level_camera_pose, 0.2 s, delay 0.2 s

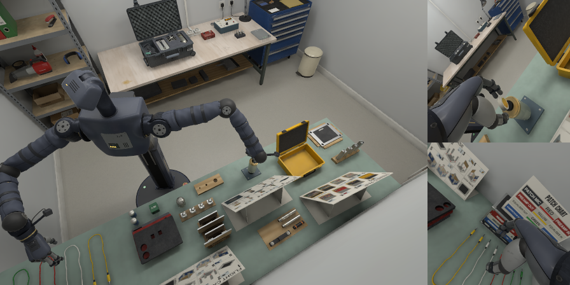R -720 1029 142, 0 100 0, 58 0 -82, 71, tips 15 4 125, 23 89 126, 7 90 126, -10 40 66, -21 39 59. L 220 1157 680, -1 100 1, 8 1 -100, 42, tips 15 -18 125, 24 -76 125, 6 -75 125, -10 -40 66, -22 -39 60. Base. Camera 2153, -2 82 57, 100 3 0
R320757285500600500558500418071t500500500i500500500m500500500r500500500l500500500 L555789420499600501508501400042t500500500i500500500m500500500r500500500l500500500 B500500500

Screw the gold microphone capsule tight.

L556789419500600500506500400042l500500499
